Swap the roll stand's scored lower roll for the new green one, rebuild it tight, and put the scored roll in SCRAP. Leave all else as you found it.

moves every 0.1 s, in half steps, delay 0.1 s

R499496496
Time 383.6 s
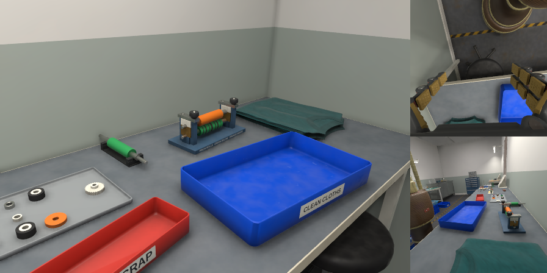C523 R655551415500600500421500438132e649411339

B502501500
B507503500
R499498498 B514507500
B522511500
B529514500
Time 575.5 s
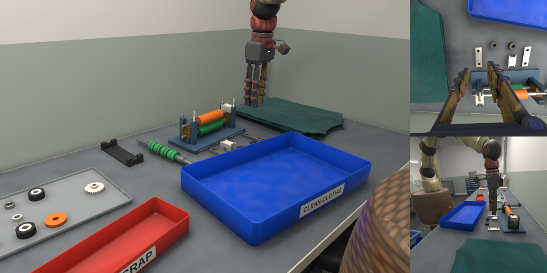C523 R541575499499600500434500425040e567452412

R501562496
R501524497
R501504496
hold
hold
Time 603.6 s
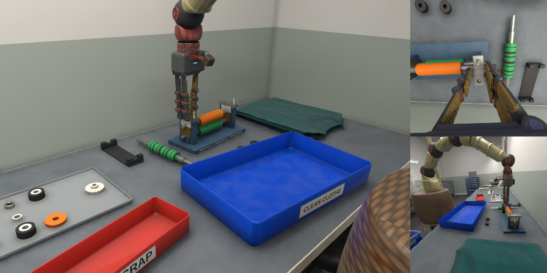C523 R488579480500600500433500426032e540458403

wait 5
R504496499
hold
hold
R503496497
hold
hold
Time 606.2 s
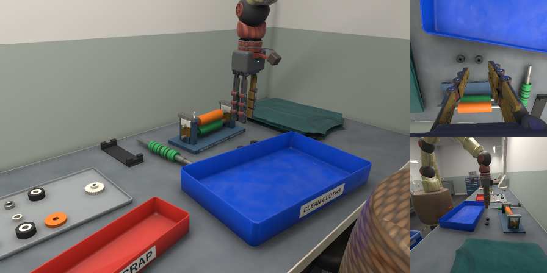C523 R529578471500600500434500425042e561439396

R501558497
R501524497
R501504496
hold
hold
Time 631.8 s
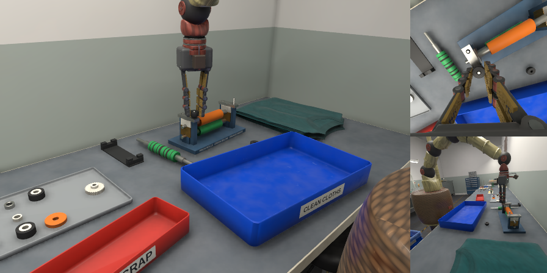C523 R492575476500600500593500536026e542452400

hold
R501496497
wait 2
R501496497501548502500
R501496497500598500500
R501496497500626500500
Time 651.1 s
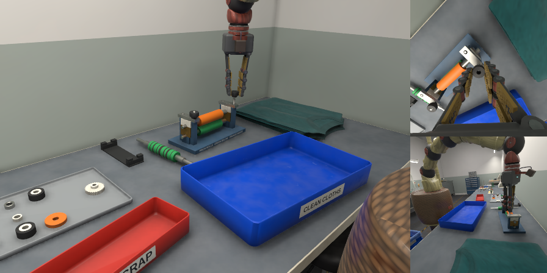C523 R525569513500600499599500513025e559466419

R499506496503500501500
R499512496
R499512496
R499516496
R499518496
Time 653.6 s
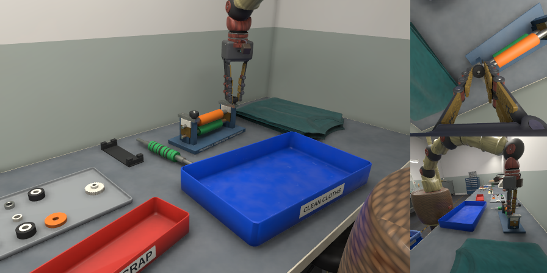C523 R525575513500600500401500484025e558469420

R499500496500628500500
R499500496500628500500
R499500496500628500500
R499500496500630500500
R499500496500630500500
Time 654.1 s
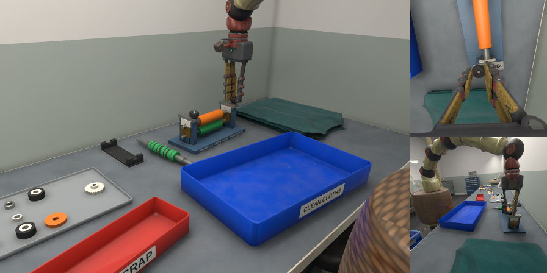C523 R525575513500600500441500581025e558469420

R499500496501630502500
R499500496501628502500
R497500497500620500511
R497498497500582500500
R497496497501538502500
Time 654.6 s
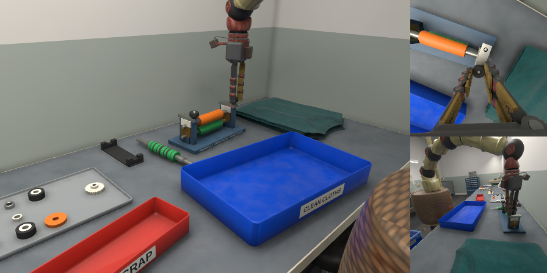C523 R525575513500600500543500590025e558469420

R497496497501506502500
R499496496500492500500
R501494496500488500500
R501494496500480500500
R502494495502444499500
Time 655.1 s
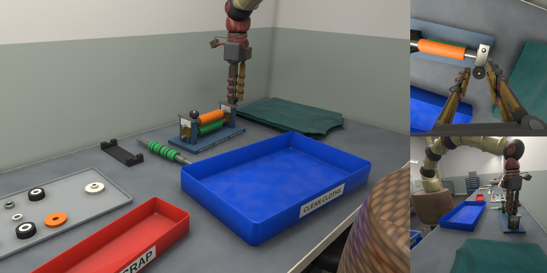C523 R524575513500600500545500589036e558469420

R501496496502404499500
R501496496500382500500
R501496497500376500500
R501496497500374500500
R501494497500374500500
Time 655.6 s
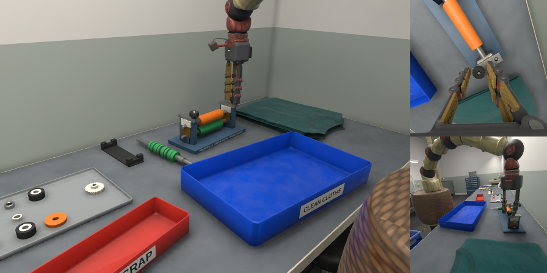C523 R524575513500600500460500591036e558468420

R501494496500376500500
R501496497500376500500
R501496497500376500500
R499496498502376499500
R499496496502376499500
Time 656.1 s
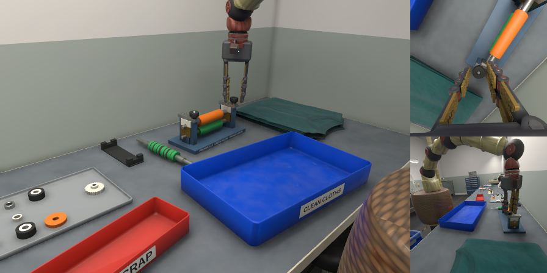C523 R525575513500600500400500506036e559468420

R501496496500376500500
R501496497500376500500
R501496497500376500500
R499496496500376500500
R499496496502376499500
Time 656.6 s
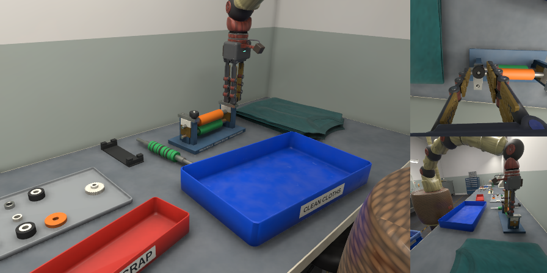C523 R525575513500600500448500415036e559468420

R499496496502374499500
R501496496500374500500
R499494498500376500500
R499496498500376500500
R499498496502376499500
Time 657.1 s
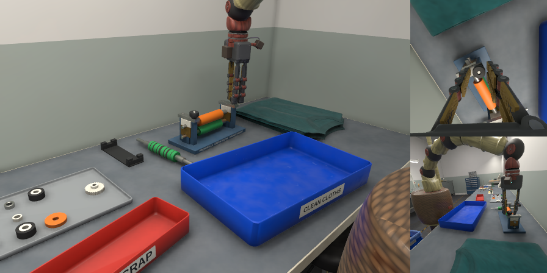C523 R524575513500600500552500415036e558468420

R501496496502376499500
R500496494500376500500
R501494496500382500480
R501496496500418500500
R501496496500458500500
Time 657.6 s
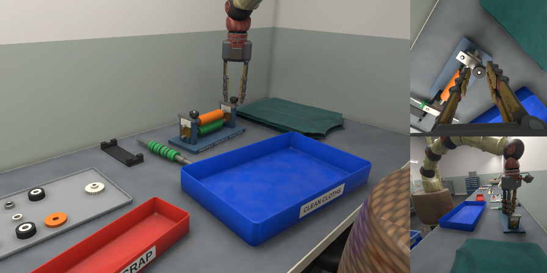C523 R524575513500600500600500503036e558468420

hold
R499496498
hold
hold
hold
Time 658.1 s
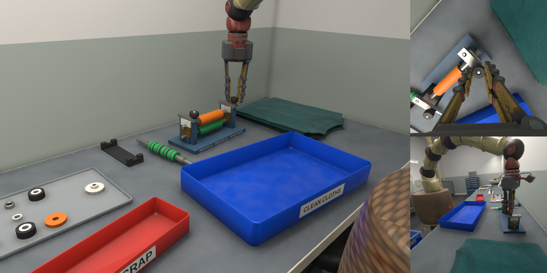C523 R524575513500600499599500513026e558469420

hold
R499496496503548501500
R499496498503598501500
R499496498500626500500
R499496498500628500500
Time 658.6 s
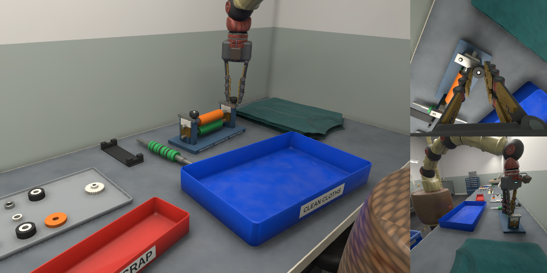C523 R524575513500600500596500471025e558468420

R499496498500628500500
R499496498500628500500
R499496498501628502500
R499496498500628500500
R501496497500628500500
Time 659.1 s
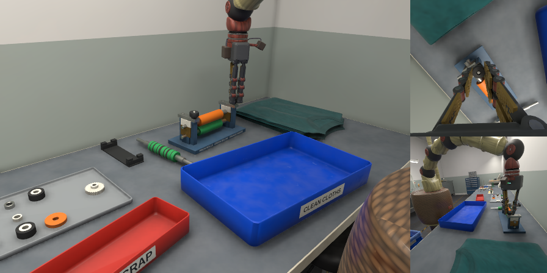C523 R524575513500600500515500401025e558469420

R501496496500628500500
R501496496500628500500
R501496496500628500500
R501496496501628502500
R501496496500628500500
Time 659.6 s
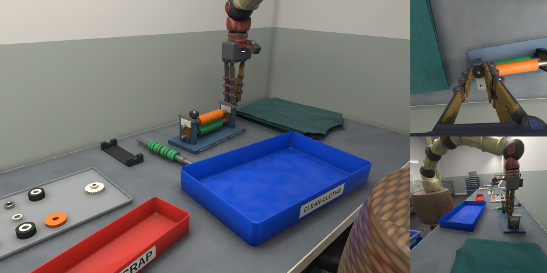C523 R525575513500600500418500443025e558468420

R501496496500628500500
R500496494500628500500
R498496494500628500500
R498496494500626500500
R498496494500626500500
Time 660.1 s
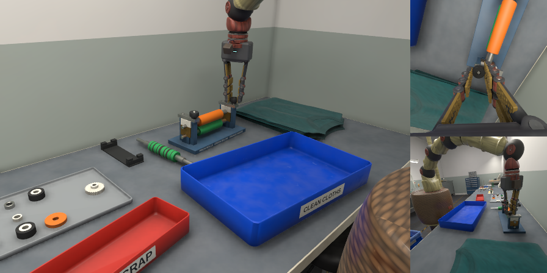C523 R525575513500600500413500549025e558468420

R498496494500628500500
R498496494500628500500
R499496496500628500500
R499496496500628500500
R497496497501620502511
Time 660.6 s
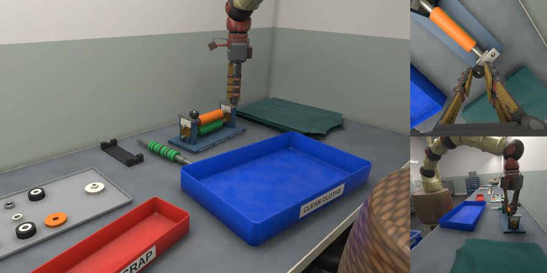C523 R525575513500600500506500600025e558468420

R497496497501580502500
R497496497500534500500
R497496497500502500500
R499496496500492500500
R501496496501488502500
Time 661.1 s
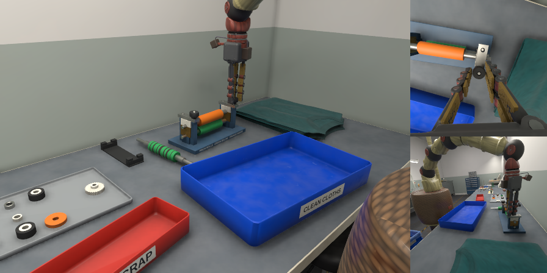C523 R524575513500600500549500587034e558468420

R503494497500480500500
R501494497500442500500
R499496498500404500500
R501498496500380500500
R501496496500376500500
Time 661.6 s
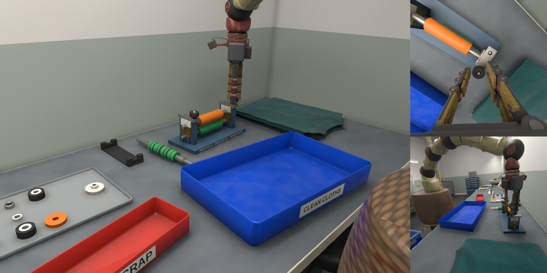C523 R524575513500600500502500600036e558468420

R501494496500376500500
R501496496500376500500
R501496496500376500500
R501496497500376500500
R501496497502376499500
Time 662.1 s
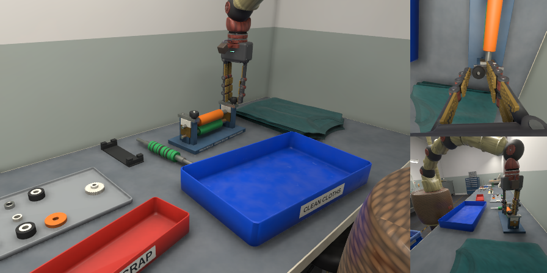C523 R524575513500600500412500548036e558468420

R501496497502374499500
R501496496500374500500
R499494498500376500500
R501496497500376500500
R499496498500376500500
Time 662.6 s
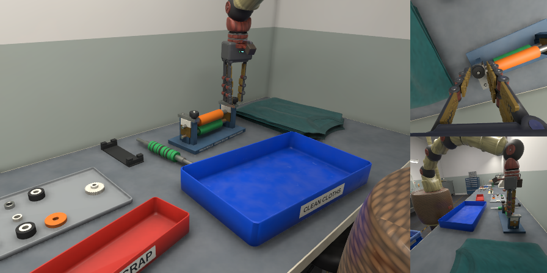C523 R524575513500600500417500444036e558468420

R501496496500376500500
R499496496500376500500
R501496496502376499500
R499496496502376499500
R499496496500376500500
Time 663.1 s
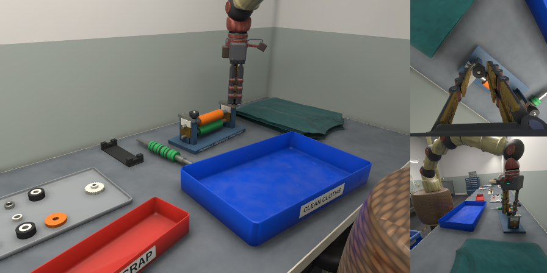C523 R524575513500600500511500401036e558468420

R499496498500374500500
R501496497500374500500
R501498496500376500500
R500496494500376500500
R500496494502382499480
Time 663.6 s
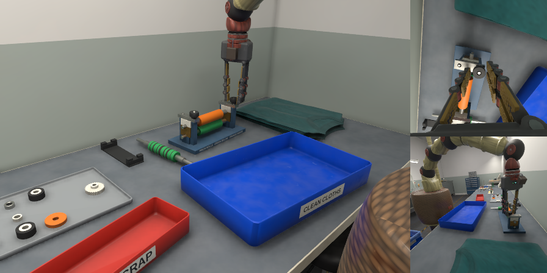C523 R524575513500600500593500464036e558469420

R501496496502418499500
R499494496500460500500
R499494498500486500500
hold
hold
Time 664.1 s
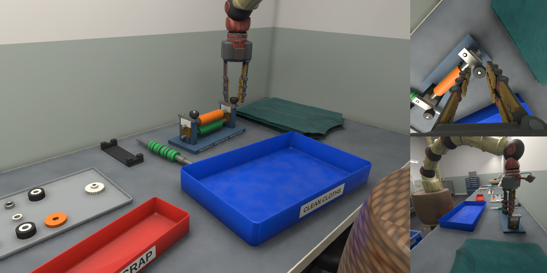C523 R524575513500600500599500514033e558468420

hold
hold
hold
hold
R499496496501550502500
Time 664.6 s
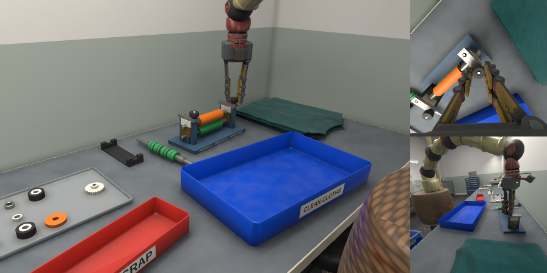C523 R524575513500600500599500514026e558468420

R499496496501600502500
R499496496501626502500
R499496496501628502500
R499496496501628502500
R499496496501628502500
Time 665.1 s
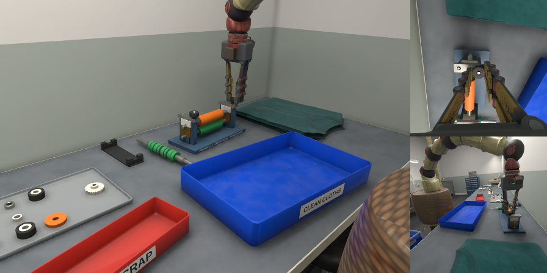C523 R524575513500600500573500432025e558468420

R499496496501628502500
R499496496501628502500
R499496496501628502500
R499496496501628502500
R499496496501628502500
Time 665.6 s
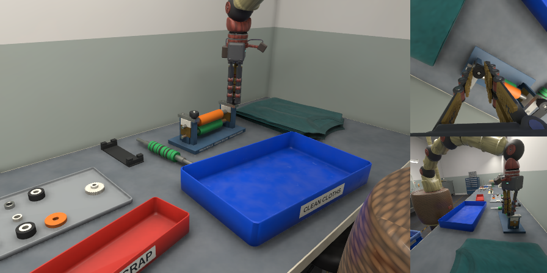C523 R525575513500600500472500404025e558469420

R499496496500628500500
R499496496500630500500
R499496496500630500500
R499496496502628499500
R499496496502628499500
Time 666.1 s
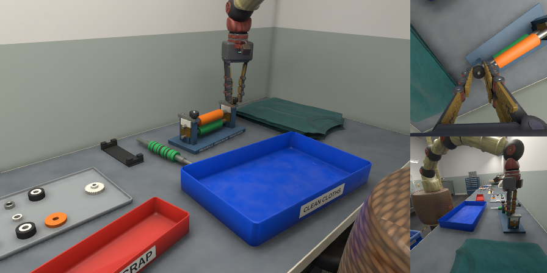C523 R525575513500600500401500484025e558469420

R499496496500628500500
R499496496500628500500
R499496496500628500500
R499496496500628500500
R499496496500628500500
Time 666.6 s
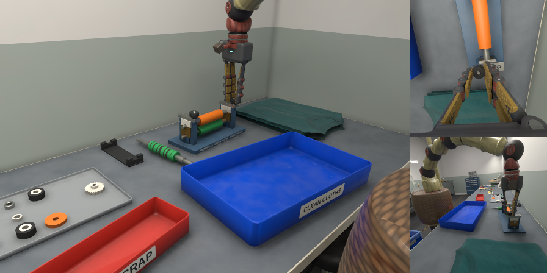C523 R525575513500600500442500582025e558468420

R499496496500628500500
R499496496500628500500
R499496496500620500511
R499496496500580500500
R499496496500534500500
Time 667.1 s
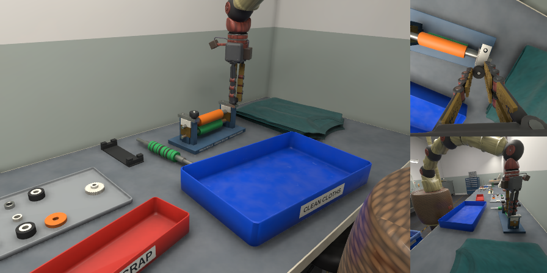C523 R524575513500600500544500590025e558468420

R499496496500502500500
R501496497500492500500
R501496497500488500500
R503496497500480500500
R501496496500444500500
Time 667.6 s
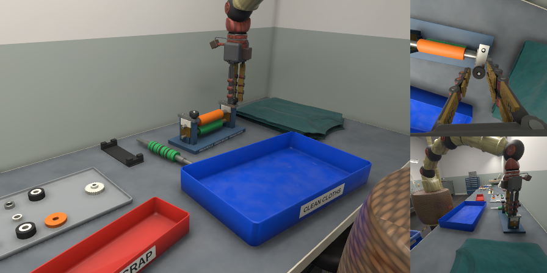C523 R524575513500600500545500589036e558469420

R501496496500404500500
R501496496500380500500
R501496496500376500500
R501496496500376500500
R501496497500376500500
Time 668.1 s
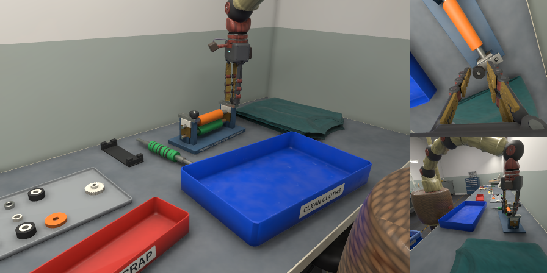C523 R524575513500600500460500592036e558468420

R501496497500374500500
R501496497500376500500
R501496496500376500500
R501496496500376500500
R501494497500376500500
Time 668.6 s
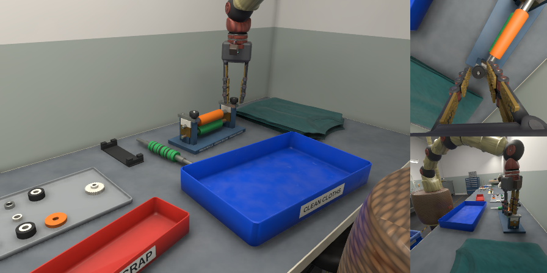C523 R524575513500600500400500506036e558468420

R499494498500376500500
R499496498500376500500
R501498496500374500500
R501496496502374499500
R501496496503376501500
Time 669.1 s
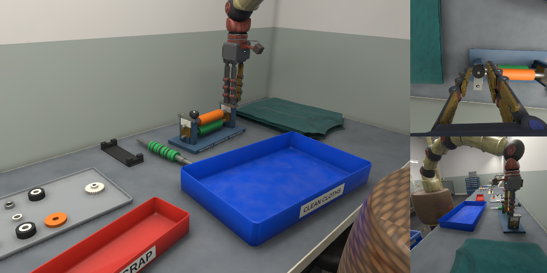C523 R524575513500600499449500414036e558469420

R499496496500376500500
R499496498500376500500
R499494498500376500500
R501496496500376500500
R501496496502376499500
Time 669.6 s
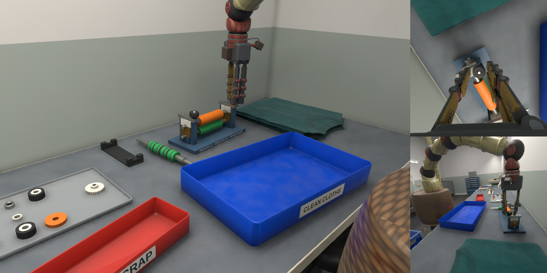C523 R524575513500600500552500415036e558469420

R499496496502376499500
R499496496500376500500
R499496496500382500480
R501496496500418500500
R501496496500458500500
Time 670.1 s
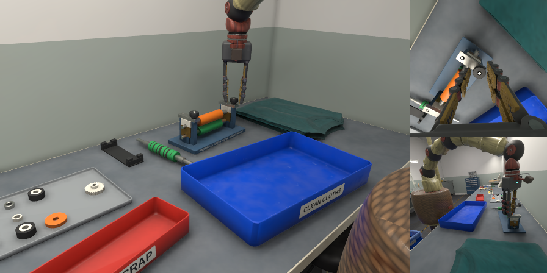C523 R524575513500600500600500503036e558469420

R501494496500486500500
hold
hold
R499496496
hold
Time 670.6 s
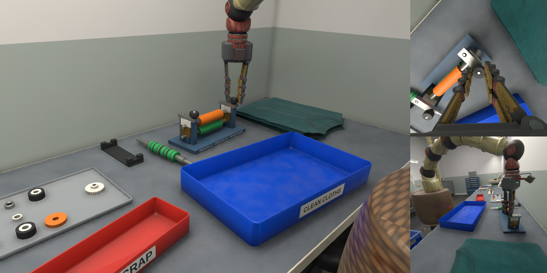C523 R524575513500600500599500513026e558469420

hold
hold
R499496496501550502500
R499496498501600502500
R499496498500626500500
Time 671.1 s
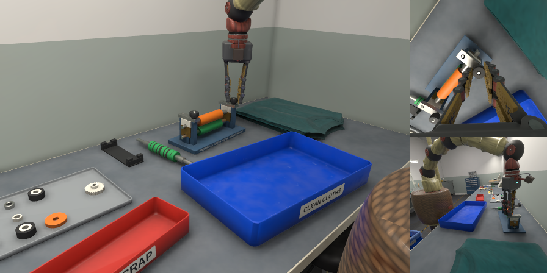C523 R524575513500600500600500492025e558469420

R499496498500626500500
R499496496500628500500
R499496496500628500500
R499496496500628500500
R501496496500628500500
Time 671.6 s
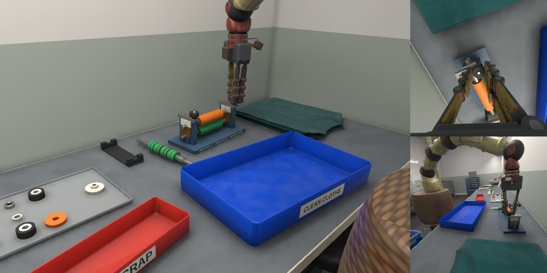C523 R524575513500600500537500407025e558469420

R501496496500628500500
R501496496500628500500
R501496496500628500500
R499496496500626500500
R499496496500626500500
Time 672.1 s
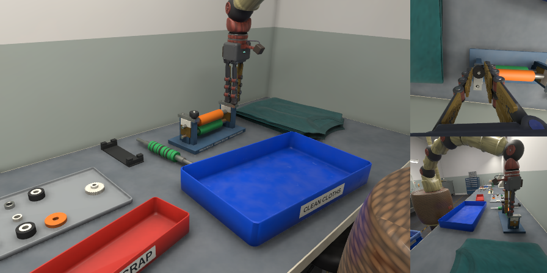C523 R525575513500600500432500426025e558468420

R499496496500628500500
R499496496500628500500
R499496496500628500500
R499496496500628500500
R499496496500628500500
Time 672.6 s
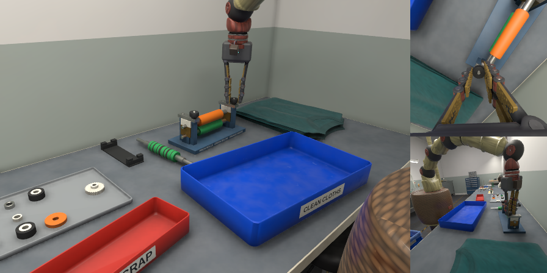C523 R525576513500600500404500528025e558469420

R499496496500628500500
R499496496500628500500
R499496496500626500500
R499496496500626500500
R499496496500628500500
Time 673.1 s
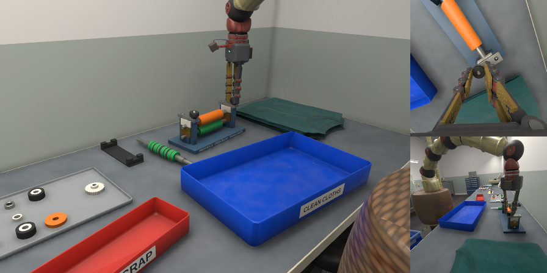C523 R525576513500600500483500599025e558468420

R497496497500620500511
R499496496500580500500
R499496496500536500500
R499496496500504500500
R499496496500492500500
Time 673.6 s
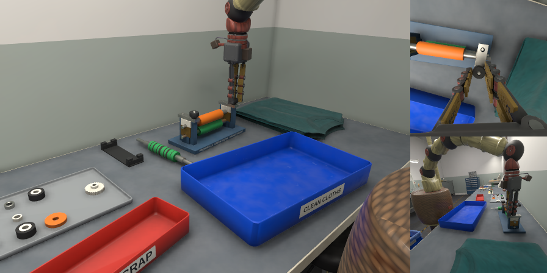C523 R524576513500600500551500586031e558468420

R501496497500486500500
R501496497500480500500
R503496497500444500500
R501496496500404500500
R501496496501380502500
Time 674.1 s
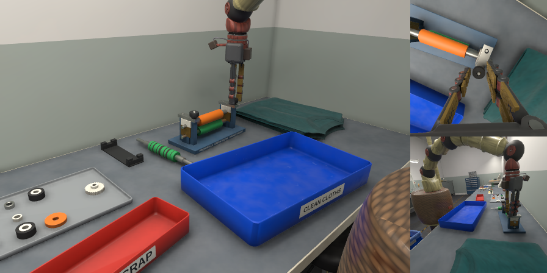C523 R524576513500600500523500597036e558469420

R501496496501376502500
R503496497502376499500
R501494497502376499500
R499494496500376500500
R501494496500376500500
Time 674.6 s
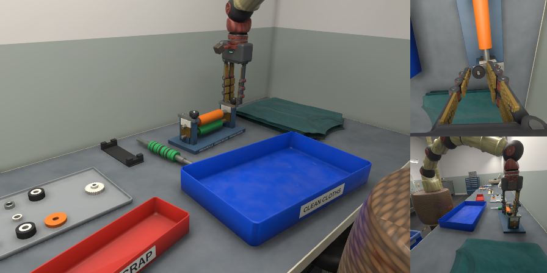C523 R524576513500600500425500566036e558468420

R501496497500374500500
R501496497502374499500
R499496498502376499500
R501496496502376499500
R501496496500376500500
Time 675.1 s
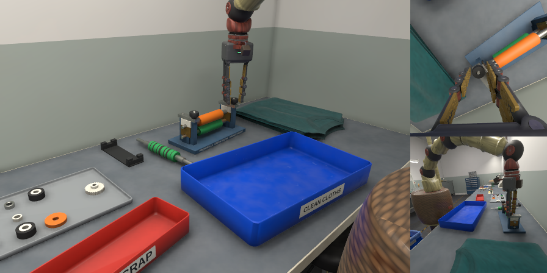C523 R524576513500600500407500464036e558468420

R501496497500376500500
R499496498500376500500
R499496498502376499500
R499496496502376499500
R499496496502376499500
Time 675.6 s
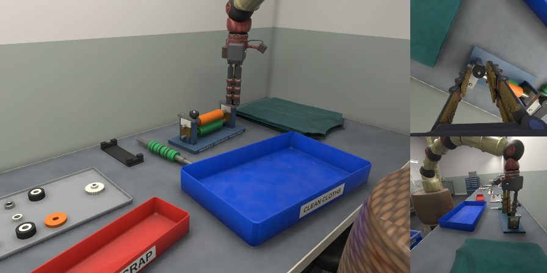C523 R524576513500600500489500401036e559469420

R499496496500374500500
R501496496500374500500
R501496496502376499500
R501496496502376499500
R499496496500376500500
